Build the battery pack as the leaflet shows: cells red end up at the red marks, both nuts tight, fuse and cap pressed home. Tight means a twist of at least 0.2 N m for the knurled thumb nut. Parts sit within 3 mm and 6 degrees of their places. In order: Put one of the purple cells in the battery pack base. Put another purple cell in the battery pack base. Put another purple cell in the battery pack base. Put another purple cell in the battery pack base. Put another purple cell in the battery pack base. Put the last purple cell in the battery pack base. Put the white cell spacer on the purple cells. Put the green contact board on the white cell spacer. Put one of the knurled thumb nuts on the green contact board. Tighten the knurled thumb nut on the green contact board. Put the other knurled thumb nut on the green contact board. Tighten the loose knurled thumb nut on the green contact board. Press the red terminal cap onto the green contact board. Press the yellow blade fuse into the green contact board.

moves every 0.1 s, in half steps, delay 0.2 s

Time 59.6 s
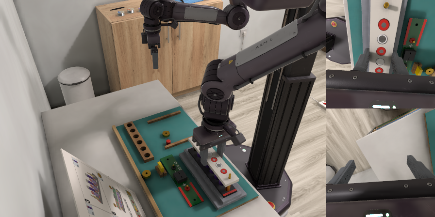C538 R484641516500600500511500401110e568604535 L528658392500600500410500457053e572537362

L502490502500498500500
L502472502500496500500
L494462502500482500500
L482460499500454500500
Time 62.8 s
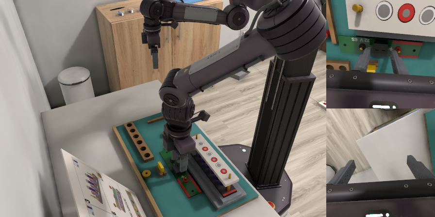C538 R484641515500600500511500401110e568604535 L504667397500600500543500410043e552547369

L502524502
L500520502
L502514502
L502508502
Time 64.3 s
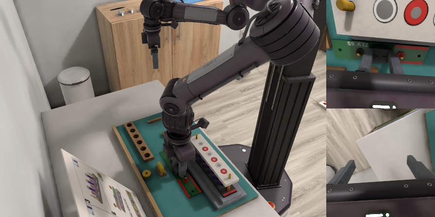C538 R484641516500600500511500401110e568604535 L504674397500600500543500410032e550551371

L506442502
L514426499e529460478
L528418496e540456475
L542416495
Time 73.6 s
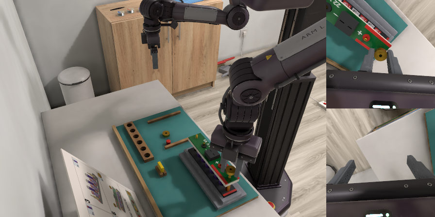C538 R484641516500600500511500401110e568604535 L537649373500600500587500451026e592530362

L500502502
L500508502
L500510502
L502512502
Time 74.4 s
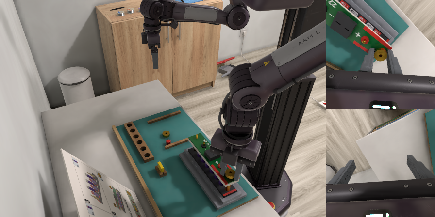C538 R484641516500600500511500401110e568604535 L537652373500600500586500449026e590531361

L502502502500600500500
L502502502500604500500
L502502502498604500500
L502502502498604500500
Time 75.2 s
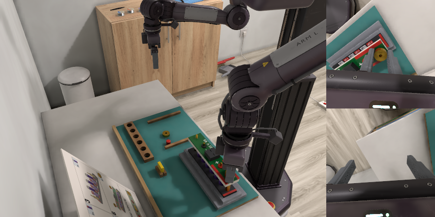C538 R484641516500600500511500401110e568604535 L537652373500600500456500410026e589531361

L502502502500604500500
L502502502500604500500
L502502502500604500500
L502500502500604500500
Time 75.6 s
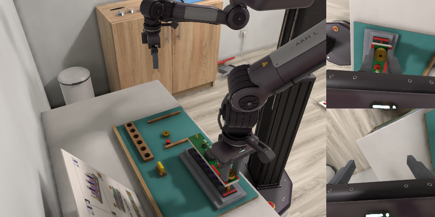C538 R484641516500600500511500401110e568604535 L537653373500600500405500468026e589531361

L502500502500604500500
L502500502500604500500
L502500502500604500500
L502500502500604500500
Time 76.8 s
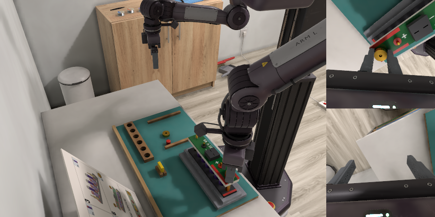C538 R484641516500600500511500401110e568604535 L537653373500600500547500588026e589531361

L502500502500604500500
L502500502500596500500
L502500502500560500500
hold
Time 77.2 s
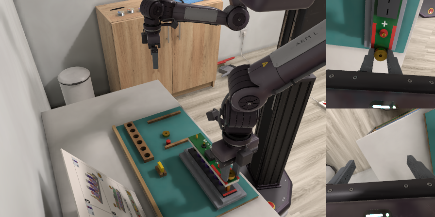C538 R484641516500600500511500401110e568604535 L537653373500600500595500530026e589531361

hold
L502500502500500500500
hold
L502500502500498500510
L502500502500498500507
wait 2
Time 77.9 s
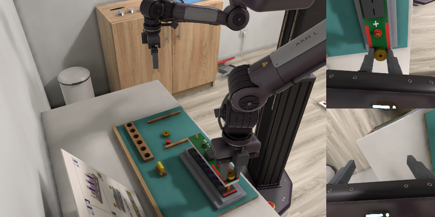C538 R484641516500600500511500401110e568604535 L537653373500600500598500521026e589531361

hold
hold
L502498504500492500500
L502498502500456500500
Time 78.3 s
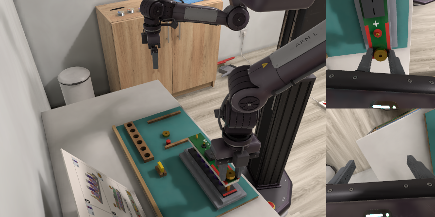C538 R484641516500600500511500401110e568604535 L537653373500600500598500522033e589531361

L502498502500418500500
L502498502500402500500
L502498502500400500500
L502498502500400500500
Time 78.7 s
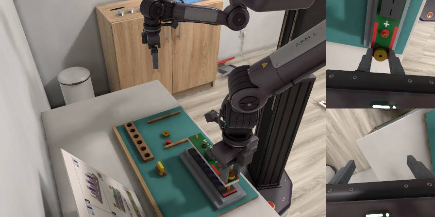C538 R484641516500600500511500401110e568604535 L537653373500600500573500568033e589531361

L502498502498398500500
L500498502498398500500
L500498502500398500500
L502498502500398500500
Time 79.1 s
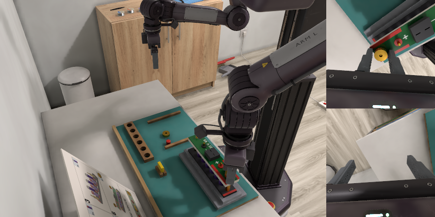C538 R484641516500600500511500401110e568604535 L537653373500600500504500600033e589531361

L502498502500400500500
L502498502500398500500
L502498502498398500500
L502498502498400500500
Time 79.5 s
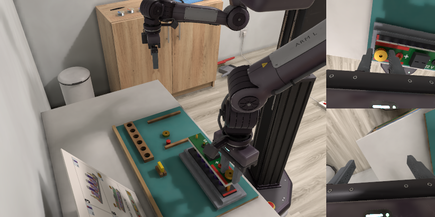C538 R484641516500600500511500401110e568604535 L537653373500600501432500573033e589531361

L502498504500400500500
L500498502500398500500
L500498502500398500500
L502498502500398500500
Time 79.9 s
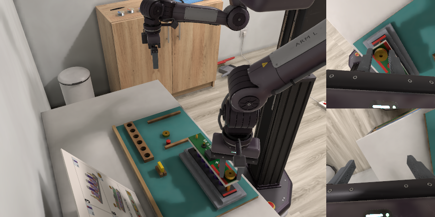C538 R484641516500600500511500401110e568604535 L537653373500600500400500504033e589531361

L502498502500398500500
L502498502500398500500
L502498502500400500500
L502498502498400500500
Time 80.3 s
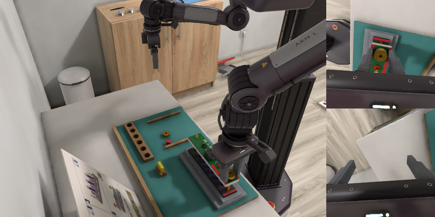C538 R484641516500600500511500401110e568604535 L537653373500600500427500432033e589531361

L502498502498398500500
L502498504500398500500
L500498502500398500500
L500498502500398500500
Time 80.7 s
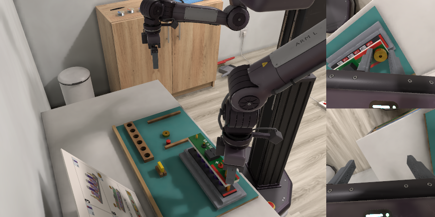C538 R484641516500600500511500401110e568604535 L537653373500600500496500400033e589531361

L502498502500400500500
L502498502500400502500
L502498502500404502500
L502498502500442500500
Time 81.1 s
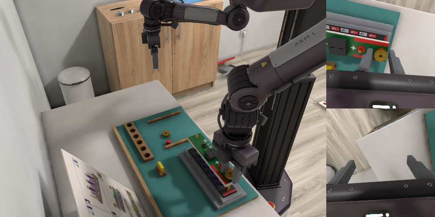C538 R484641516500600500511500401110e568604535 L537653373500600500568500426033e589530361

L502498502500482500500
hold
L502498502500500500467
hold
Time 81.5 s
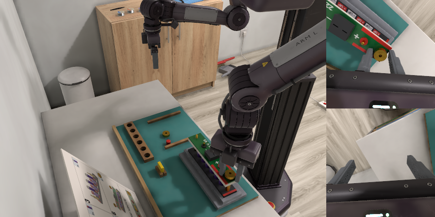C538 R484641516500600500511500401110e568604535 L537653373500600500584500446033e589530361

hold
hold
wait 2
L502498502500506500500
L502498502500544500500
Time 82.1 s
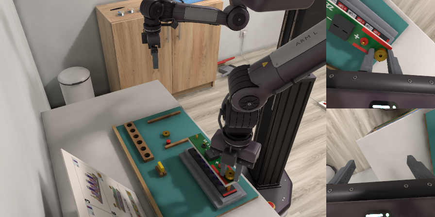C538 R484641516500600500511500401110e568604535 L537653373500600500584500446026e589530361

L502498502500582500500
L502498502500598500500
L502498502500602500500
L502498502500602500500
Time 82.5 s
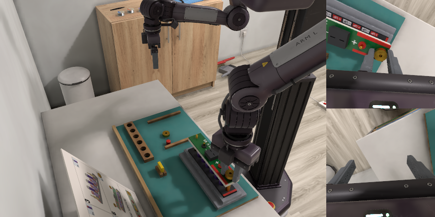C538 R484641516500600500511500401110e568604535 L537653373500600500555500416026e589530361

L502498502500600500500
L502498502500602500500
L502498502500602500500
L502498502500600500500
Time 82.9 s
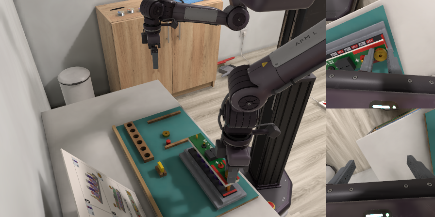C538 R484641516500600500511500401110e568604535 L537653373500600500479500402026e589530361

L502498502500602500500
L502498502500500500500
hold
hold
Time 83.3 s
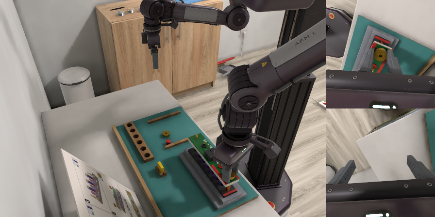C538 R484641516500600500511500401110e568604535 L537653373500600500423500436026e588530361

hold
hold
R502500506
R500502524506500502500
R497504546512500501500
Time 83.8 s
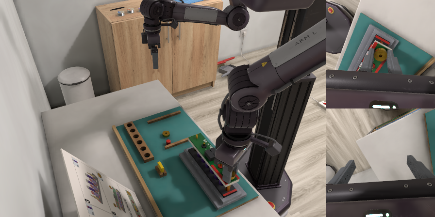C538 R484641516500600500511500401110e568604535 L537653373500600500436500423026e588530361

R494506563516500501500
R495508571518500503500
R496506564516500503500
R497504548512500501500
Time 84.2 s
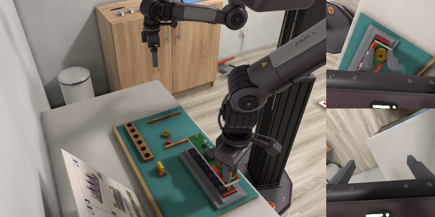C538 R483643526499599510511510401110e567605543 L537653373500600500436500423026e588530361

R500502526
hold
R502498502
hold
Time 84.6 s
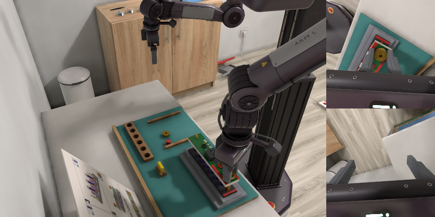C538 R482644535498598517511518402110e567605547 L537653373500600500436500423026e588530361

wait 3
R504500504
hold
R502498502
hold
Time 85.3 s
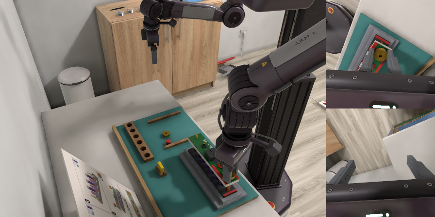C538 R482644535498598517511518402110e567605547 L537653373500600500436500423026e588530361

hold
L502498502500542500500
L502498502500584500500
L502498502500598500500
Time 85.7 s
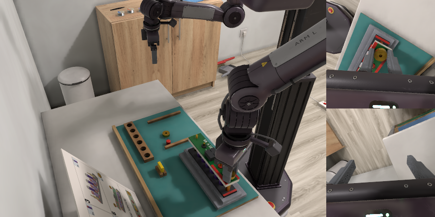C538 R482643535498598517511518402110e567605547 L537653373500600500433500426026e588530361

L502498502500598500500
L502498502500598500500
L502498502500600500500
L502498502500600500500
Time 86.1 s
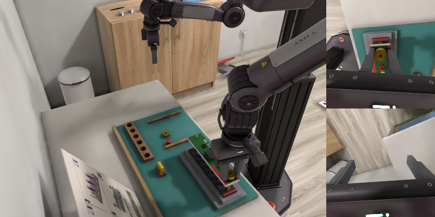C538 R482643535498598517511518402110e567605547 L537653373500600500400500492026e588530361

L502498502500598500500
L502498502500598500500
L502498502500598500500
L502498502500600500500
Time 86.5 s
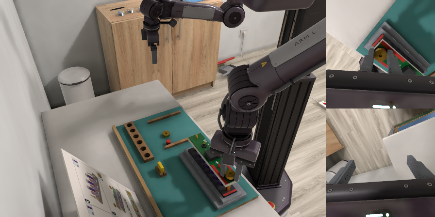C538 R482643535498598517511518402110e567605547 L537653373500600500422500563026e588530361

L502498502500600500500
L502498502500598500500
L502498502500598500500
L502498502500598500500
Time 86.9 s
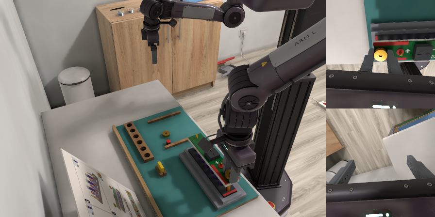C538 R482643535498598517511518402110e567605547 L537653373500600500488500599026e588530361

L502498502500600500500
L502498502500600500500
L502498502500598500500
L502498502500598500500
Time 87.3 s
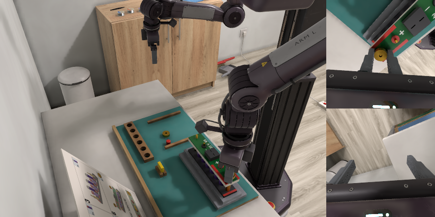C538 R482643535498598517511518402110e567605547 L537653373500600500560500580026e588530361

L502498502500592500500
L502498502500558500500
hold
hold
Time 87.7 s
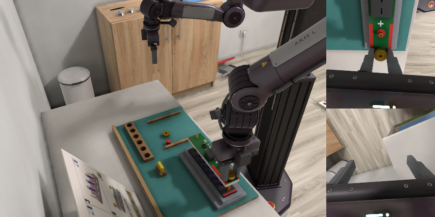C538 R482643535498598517511518402110e567605547 L537653373500600500597500523026e588530361

hold
L502498502500500500510
L502498502500500500507
hold
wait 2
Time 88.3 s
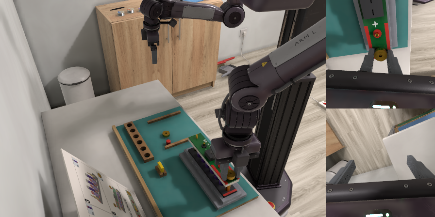C538 R482643535498598517511518402110e567605547 L537653373500600500598500520026e588530361

hold
L500498502500476500500
L500498502500434500500
L500498504500408500500
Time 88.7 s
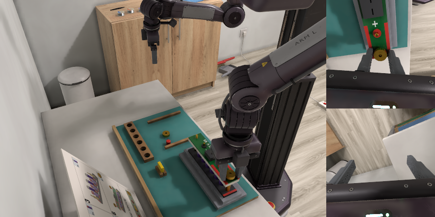C538 R482643535498598517511518402110e567605547 L537653373500600500596500527033e588530361

L502498504500400500500
L502498502500400500500
L502498502500398500500
L502498502500398500500
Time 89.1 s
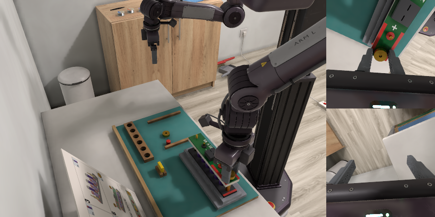C538 R482643535498598517511518402110e567605547 L537653373500600500552500585033e588530361

L502498502500400500500
L502498502498398500500
L502498502498398500500
L502498502500398500500
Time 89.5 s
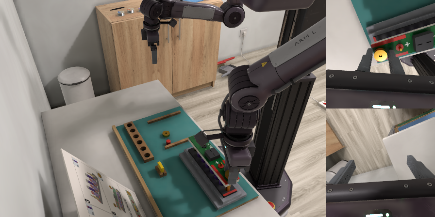C538 R482643535498598517511518402110e567605547 L537653373500600500477500597033e588530361

L502498502500398500500
L502498502500400500500
L502498504500400500500
L502498502500398500500
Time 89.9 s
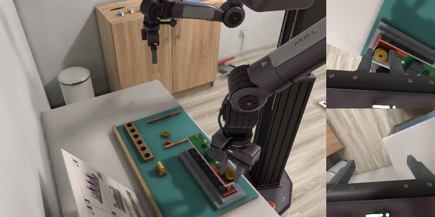C538 R482643535498598517511518402110e567605547 L537653373500600500415500552033e588530361

L502500502500398500500
L502500502500398500500
L502498502500398500500
L502498502500398498500
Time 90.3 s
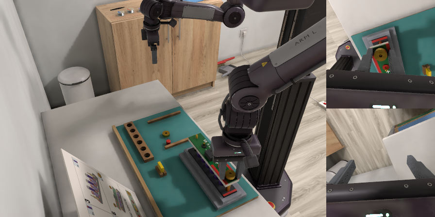C538 R482643535498598517511518402110e567605547 L537653373500600500403500477033e588530361

L502498502500398498500
L500498502500400500500
L500498502498400500500
L502498504498398500500
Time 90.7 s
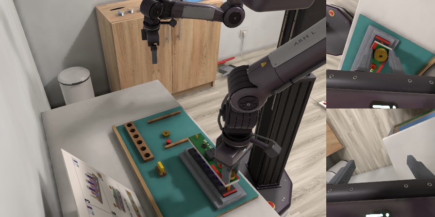C538 R482643535498598517511518402110e567605547 L537653373500600500448501415033e588530361

L502498504500398500500
L502498502500398500500
L502498500500398500500
L502498502500400500500
